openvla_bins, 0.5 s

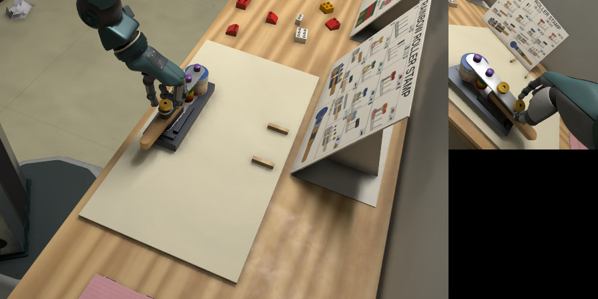R -123 -99 910, -10 62 78, 96 27 -9, 16, tips 11 25 125, 20 68 125, 7 45 70. Base. Camera 763, 10 -62 -78

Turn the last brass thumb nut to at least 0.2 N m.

128 128 128 128 128 128 0 129 141 128 128 115 126 128 128 128 128 128 128
